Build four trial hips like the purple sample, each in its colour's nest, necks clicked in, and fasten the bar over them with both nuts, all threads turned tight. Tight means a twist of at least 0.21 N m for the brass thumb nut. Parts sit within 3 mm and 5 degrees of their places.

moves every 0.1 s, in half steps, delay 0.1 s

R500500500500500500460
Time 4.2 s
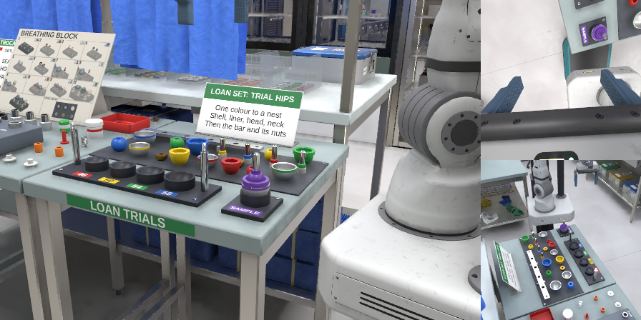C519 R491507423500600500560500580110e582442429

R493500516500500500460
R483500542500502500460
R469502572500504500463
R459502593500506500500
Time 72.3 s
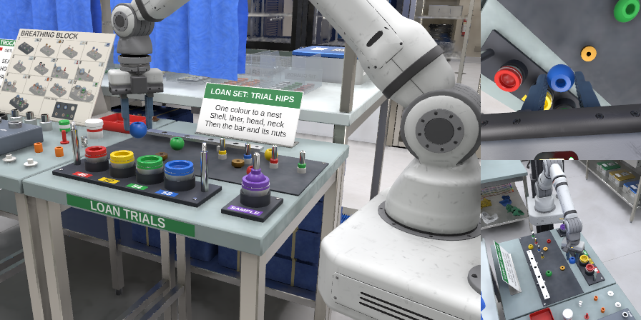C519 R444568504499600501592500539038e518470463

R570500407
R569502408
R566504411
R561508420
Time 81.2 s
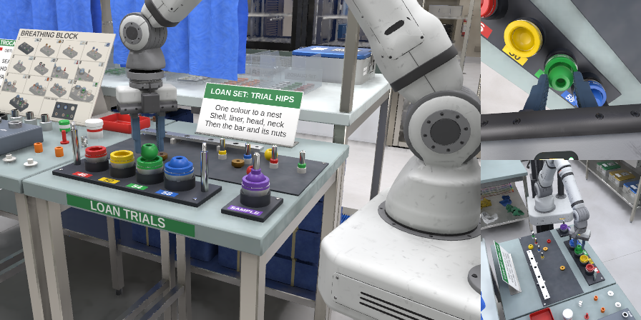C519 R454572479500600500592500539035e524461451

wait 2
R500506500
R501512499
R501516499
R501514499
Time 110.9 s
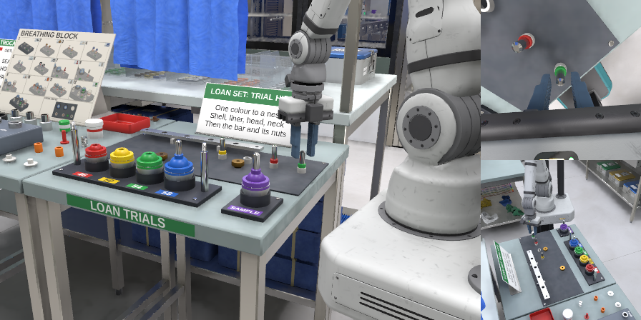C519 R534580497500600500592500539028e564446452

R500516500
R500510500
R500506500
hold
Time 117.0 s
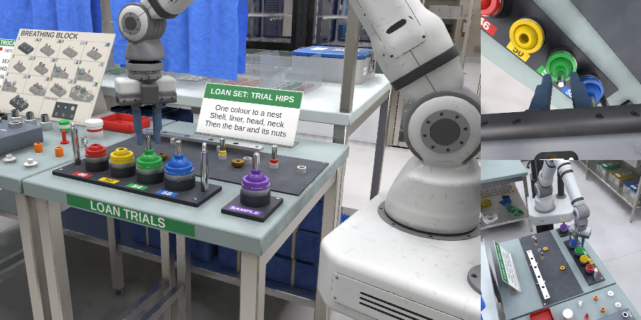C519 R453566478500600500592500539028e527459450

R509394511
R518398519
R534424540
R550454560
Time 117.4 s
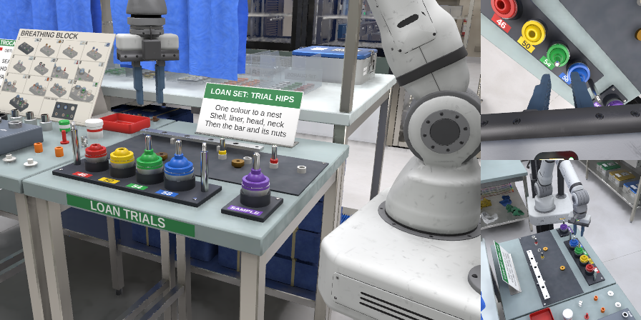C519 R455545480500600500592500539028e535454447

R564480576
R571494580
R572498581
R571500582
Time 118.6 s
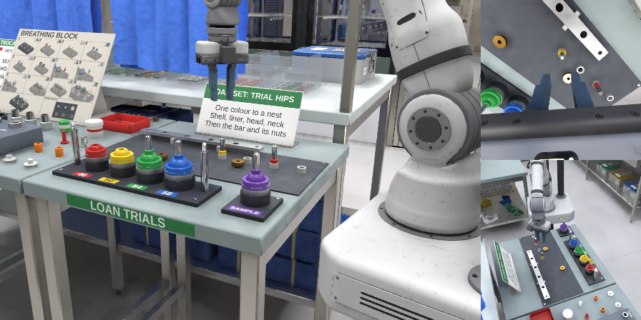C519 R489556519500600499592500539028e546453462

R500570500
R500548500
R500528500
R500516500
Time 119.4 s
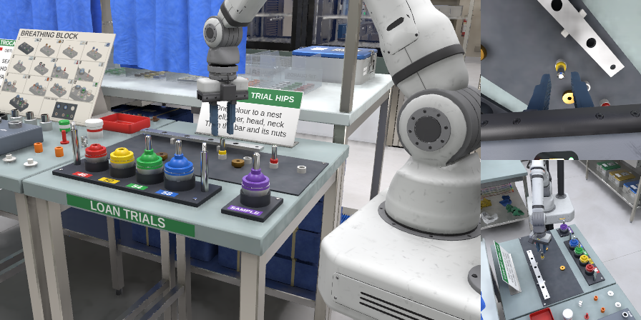C519 R489574520500600500592500539028e540458468

R500512500
R501524499
R501532499
R501530499
R500526500
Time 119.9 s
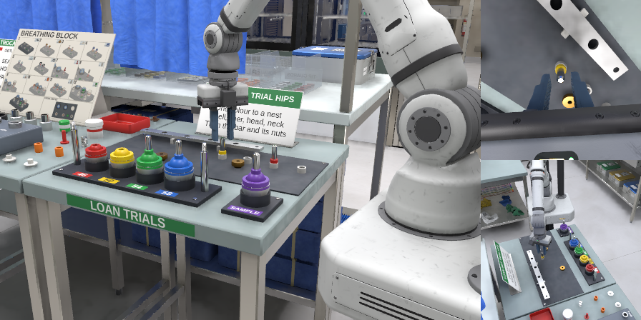C519 R489578519500600499592500539028e539460470

R500522500
R500516500
R500510500
R500506500
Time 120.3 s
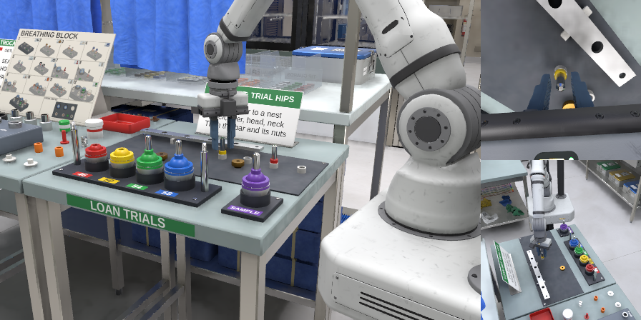C519 R489583519500600499592500539028e537461471

hold
hold
R500498500500500500478
hold
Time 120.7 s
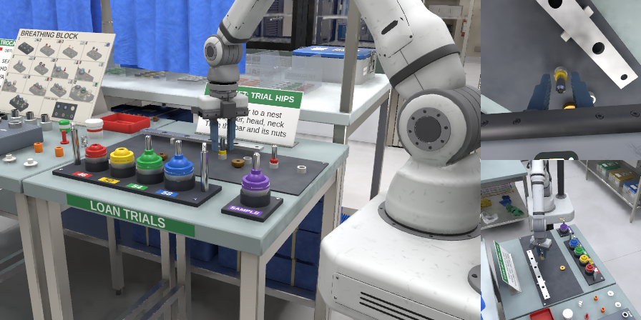C519 R489584519500600500592500539028e536462472

hold
hold
hold
hold
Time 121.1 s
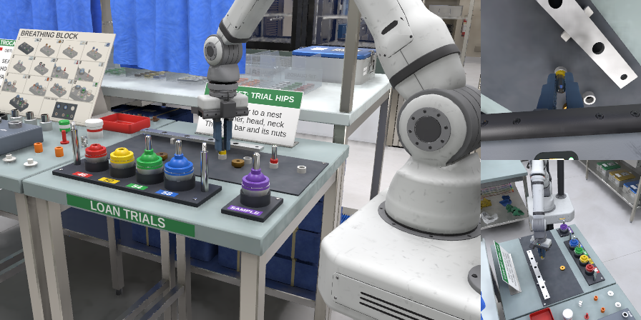C519 R489583519500600500592500539011e537462472

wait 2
R500482500
R497462497
R484440488
R467432477
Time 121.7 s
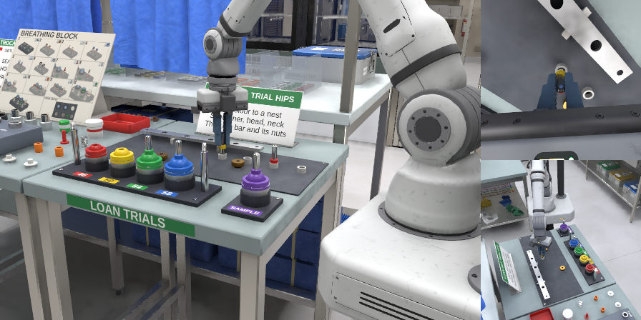C519 R489578519500600500592500539011e538460470

R444440464
R426456453500500500500
R415472448
R412484445
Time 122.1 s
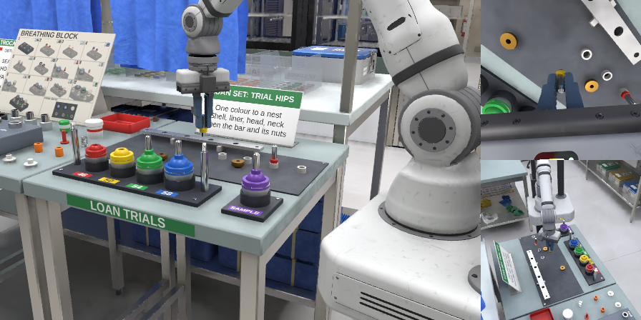C519 R476567511500600500592500539011e537458464

R410492444
R412498442
R412500442
R413500444
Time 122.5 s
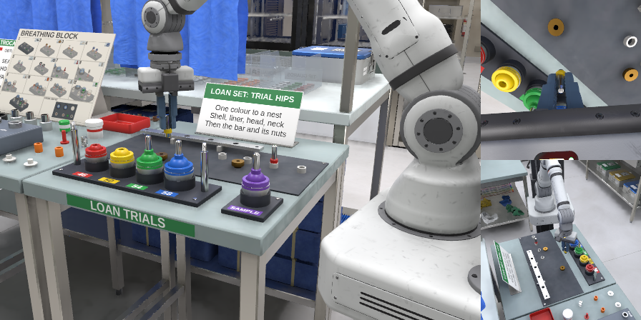C519 R458566499501600500592500539011e528461460

R417500448
R426500453
R445502465
R464502477
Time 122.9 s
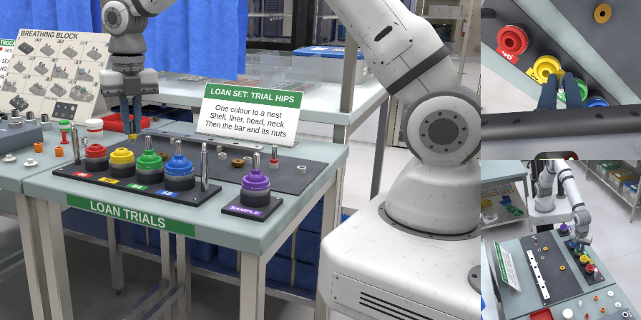C519 R441566489500600500592500539011e518467456

R481502488
R490504493
R497504497
hold
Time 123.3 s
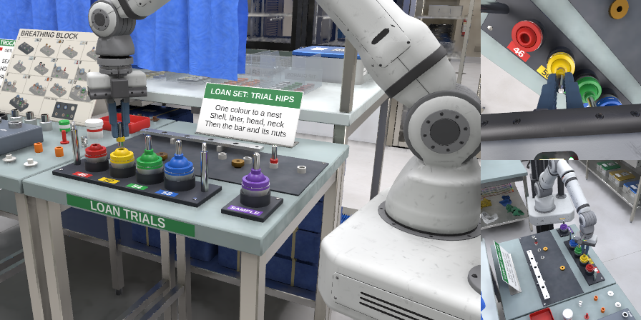C519 R437567486500600500592500539011e515469455

hold
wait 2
R501506499
R503512497
R503516497
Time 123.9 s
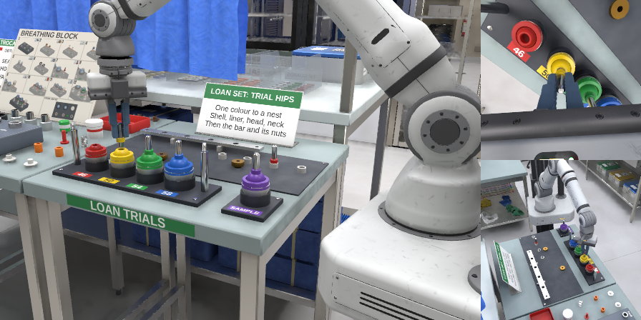C519 R437567486500600500592500539011e515469455

R501514499
R500514500
R500514500
R500514500
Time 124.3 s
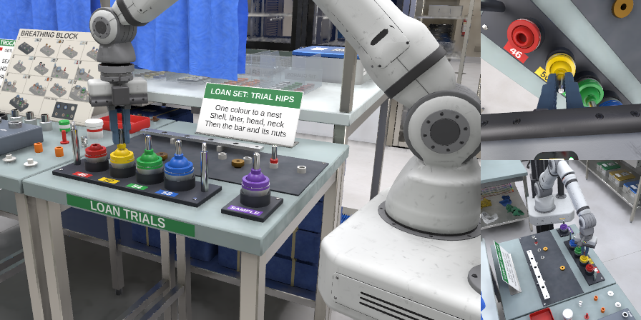C519 R437570486500600500592500539011e514470455

R500516500
R500522500
R500526500
R503528500
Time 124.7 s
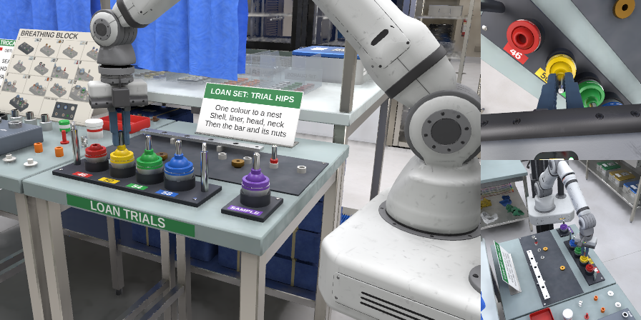C519 R437571486499600500592500539011e514470456

hold
hold
R501512499
R501502499500500497513
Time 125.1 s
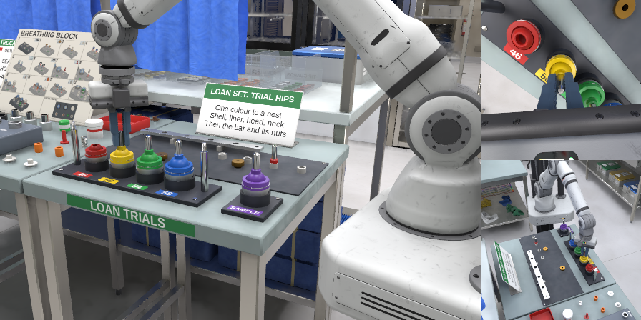C519 R437571486499600500592501539011e514470456

R501500499
hold
R500500500
hold
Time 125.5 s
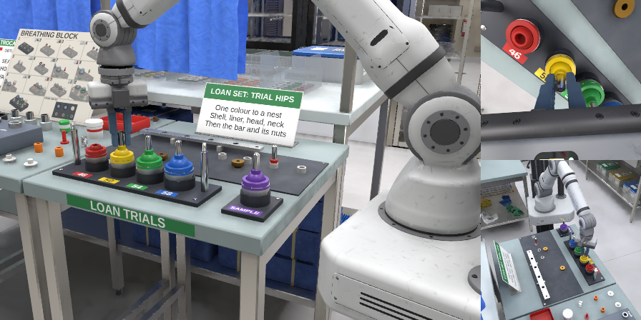C519 R438571486500600500592500539020e514470455

hold
hold
hold
R500472500500500500504
R501444501
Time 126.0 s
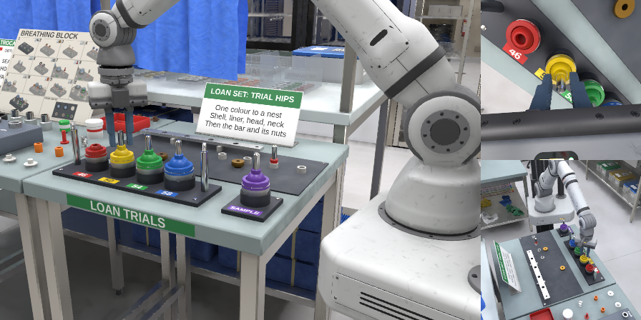C519 R437571486500600500592500539024e514470455

R504414501
R509400503
R519394504
R536402506
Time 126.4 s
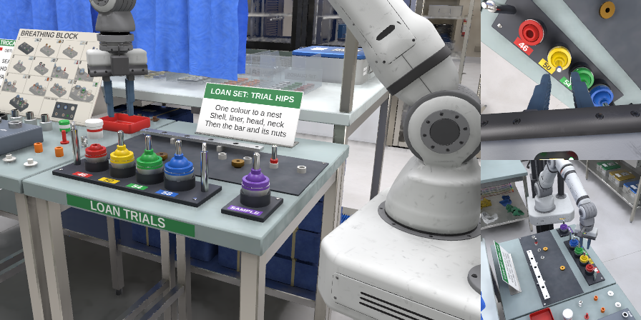C519 R439552487500600500592500539028e519465454

R561426513
R586454520
R603478525
R607492523
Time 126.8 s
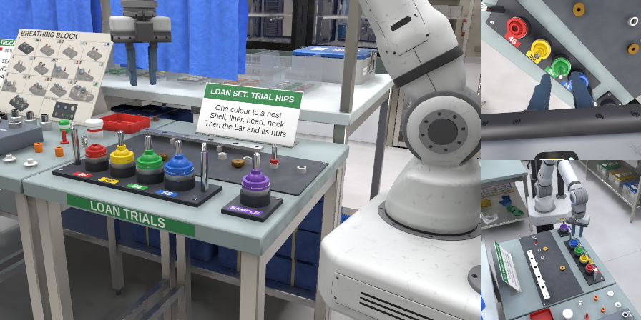C519 R453539490500600500592500539028e531457451

R607498523
R608500524
R607500526
R608500524
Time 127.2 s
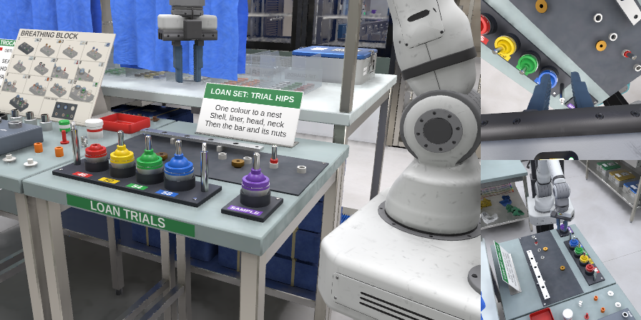C519 R475539495500600500592500539028e547449449

R607500523
R608500524
R607500526
R606504525
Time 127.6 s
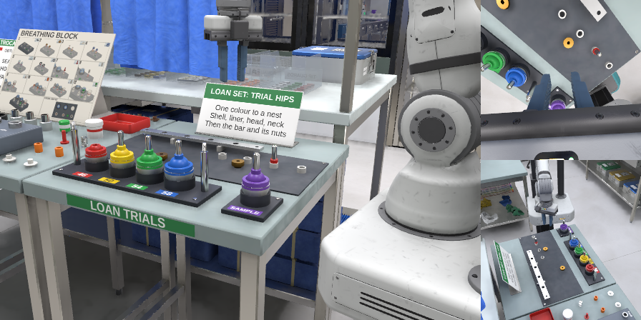C519 R498539500499600500592501539028e560445444

R596528521
R578558518
R553586514
R533600509
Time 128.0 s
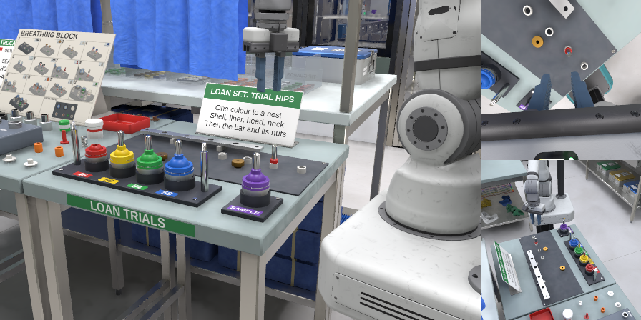C519 R516547504499600500592501539028e568443441

R516602504
R506594503
R500572500
R501550499
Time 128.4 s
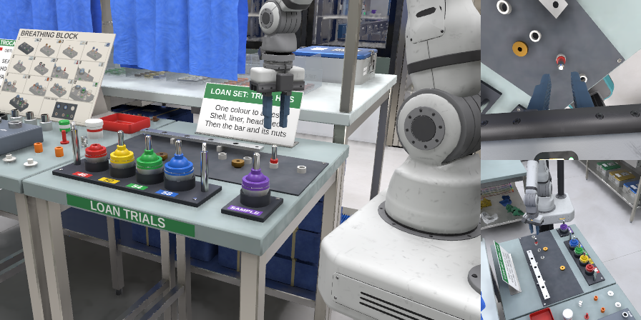C519 R519568505500600500592500539028e562446450

R501530499
R500518500
R499508501
hold
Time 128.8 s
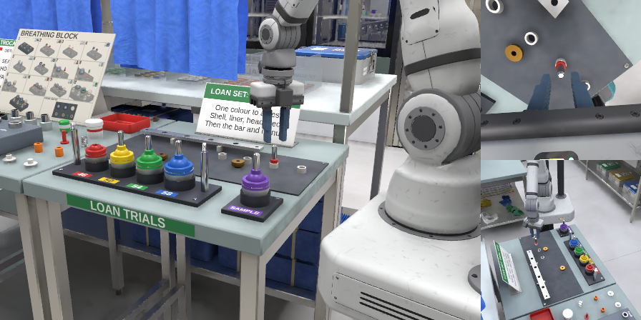C519 R519573505500600500592500539028e558447455

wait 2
R501512499
R501526499
R500534500
R500532500
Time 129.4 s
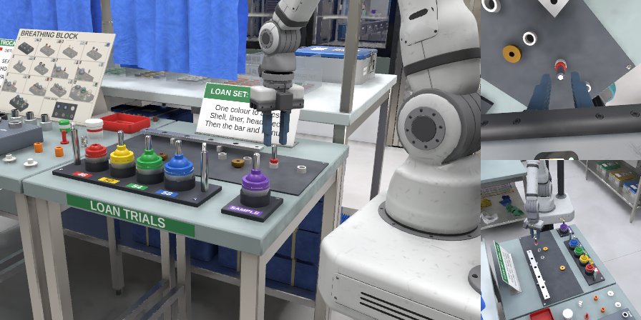C519 R519576505500600500592500539028e557448456

R501528499
R501522499
R500516500
R500512500
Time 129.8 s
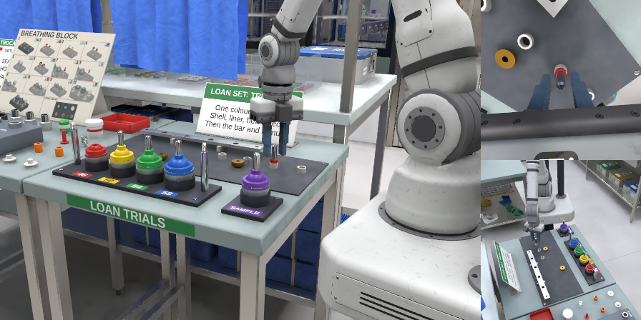C519 R519582505500600500592500539028e554450460

hold
R500502500
hold
R500500500500500500479
hold
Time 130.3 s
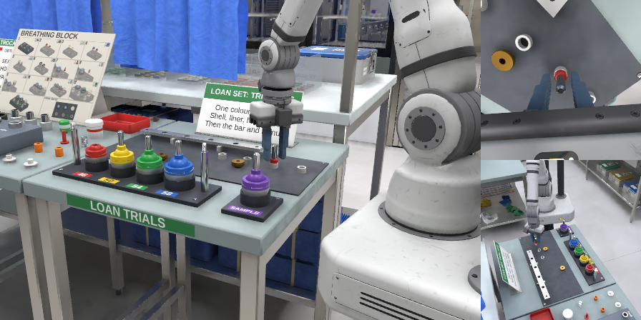C519 R519584505500600500592500539028e553451461

hold
hold
hold
hold
